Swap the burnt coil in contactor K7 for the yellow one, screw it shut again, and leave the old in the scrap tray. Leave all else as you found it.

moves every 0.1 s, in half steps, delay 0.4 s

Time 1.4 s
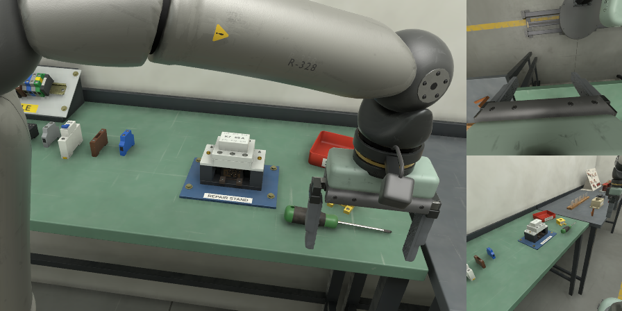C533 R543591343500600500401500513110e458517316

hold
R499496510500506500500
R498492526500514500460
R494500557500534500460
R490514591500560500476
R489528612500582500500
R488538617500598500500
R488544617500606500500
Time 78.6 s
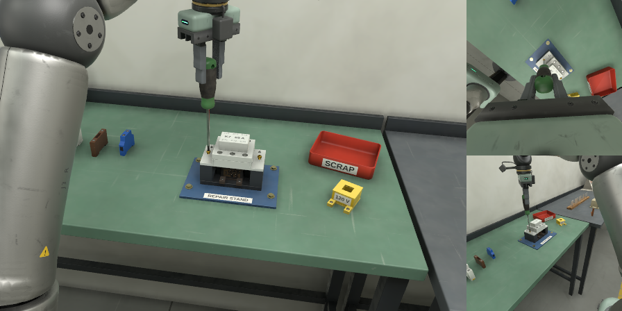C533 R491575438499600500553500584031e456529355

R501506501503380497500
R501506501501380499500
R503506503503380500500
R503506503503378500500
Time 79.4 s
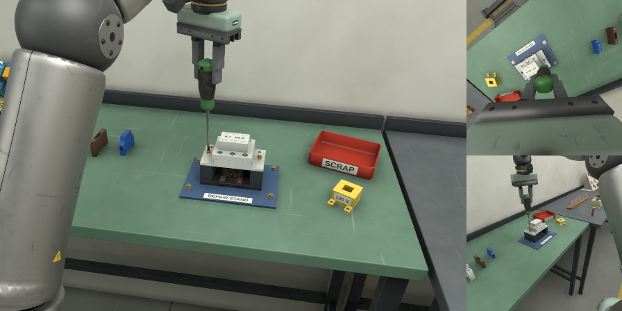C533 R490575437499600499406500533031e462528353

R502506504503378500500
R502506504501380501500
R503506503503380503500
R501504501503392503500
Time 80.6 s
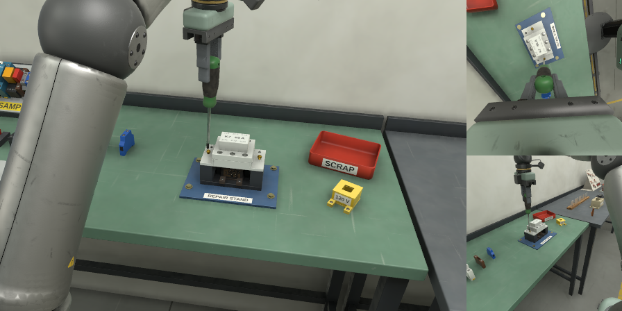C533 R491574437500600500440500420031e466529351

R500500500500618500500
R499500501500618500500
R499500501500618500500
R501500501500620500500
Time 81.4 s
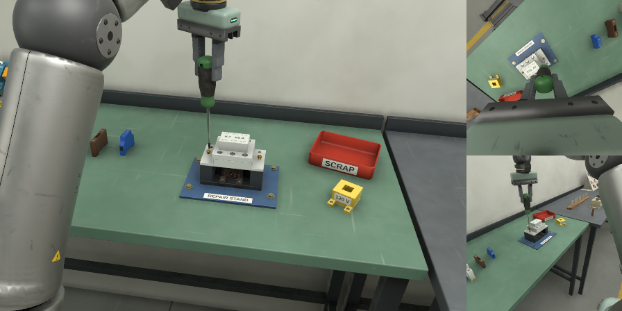C533 R491574438500600500436500576031e460528354

R500498500500618500500
R501498499500618500500
R503500500500618500500
R501500499500618500500
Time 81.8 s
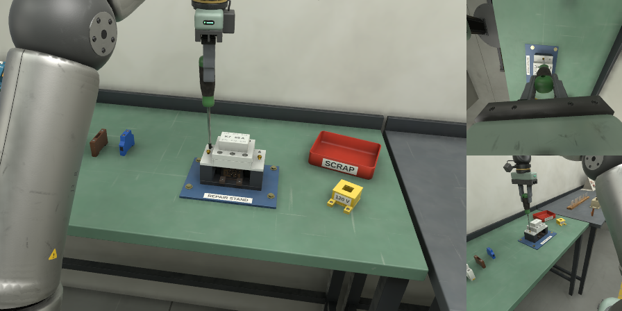C533 R491574438500600500519500598031e458529355

R501500499500618500500
R500502500500610500500
R501508499500568500500
R500514500499524499500
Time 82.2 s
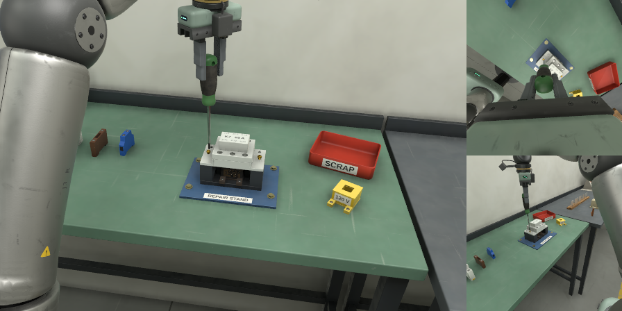C533 R491574438500600500589500546031e455529356

R500510500
hold
hold
R501506501500484500500
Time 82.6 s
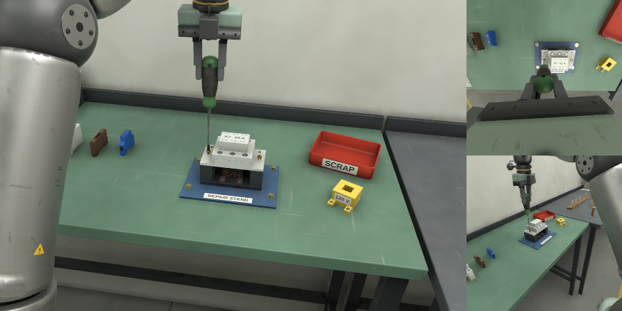C533 R491575438500600500600500495031e453529357

R500506500500462500500
R500506500500428500500
R500506500500398500500
R501506501500384500500
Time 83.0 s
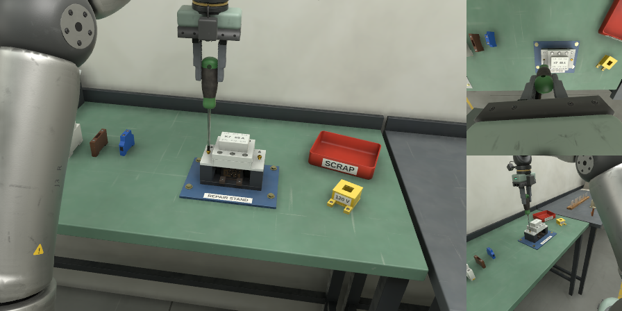C533 R491575438500600500600500499031e453529357

R501506501500380500500
R501506501501380499500
R500506500501380499500
R501506501501380499500
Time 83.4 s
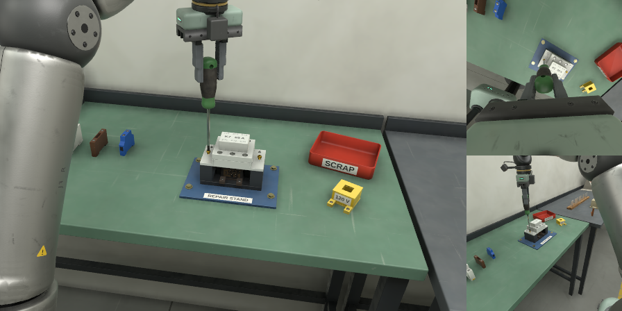C533 R491575438500600500579500562031e455529356

R501506501501380499500
R501506501501380499500
R501506501501380499500
R501506501501380499500
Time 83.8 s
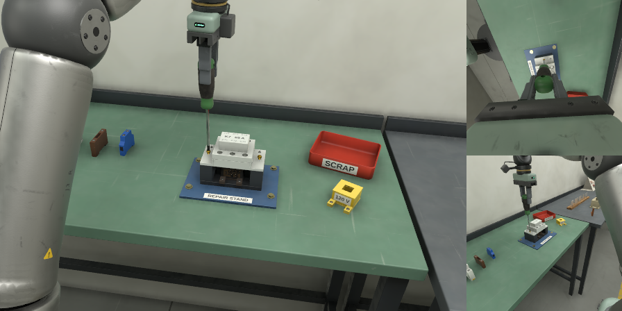C533 R490575438499600500501500600031e458528354

R501506501503380500500
R501506501503380500500
R501506501503380500500e519498488
R501506501503380500500
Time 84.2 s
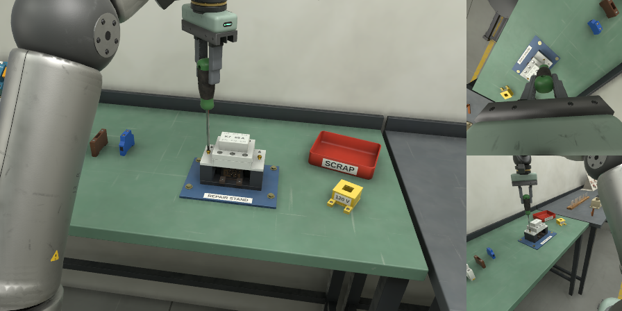C533 R490575437500600499423500563031e461528353

R503506503503380500500
R502506504501380501500
R503506503501380501500
R501506501501380501500
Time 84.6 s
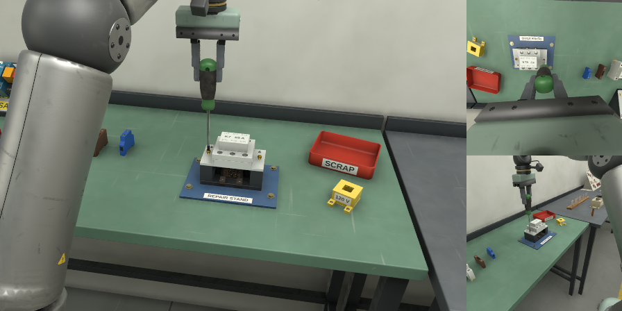C533 R491575437500600499402500480031e464528352

R500506503501380501500
R502506504501380501500
R501506501501380501500
R501506501501380501500
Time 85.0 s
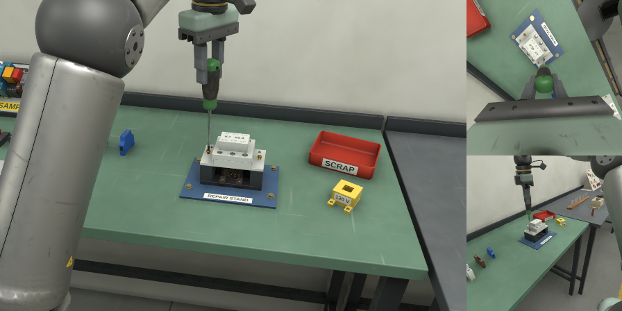C533 R491575437500600499454500411031e467529351

R500504503500386500500
R502494504499422501500
R501482501500460500500
R501482499501484501500
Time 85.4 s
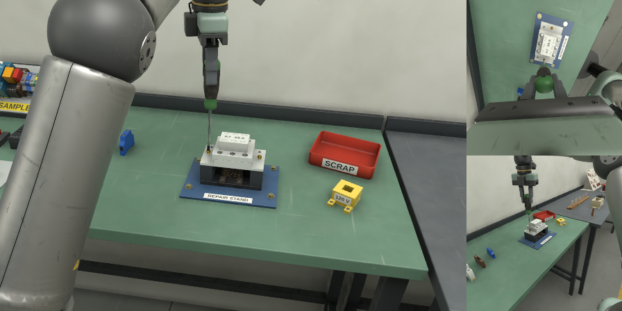C533 R491575437501600500541500409031e471529350

hold
hold
hold
R499482486501504499500
